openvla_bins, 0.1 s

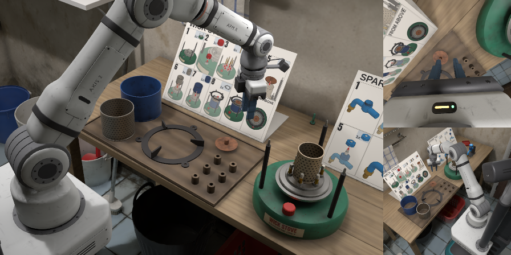R 165 -48 1288, -2 80 60, 24 58 -77, 30. Base. Camera 884, 4 -80 -60

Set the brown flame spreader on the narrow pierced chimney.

117 136 140 128 128 128 69 128 128 128
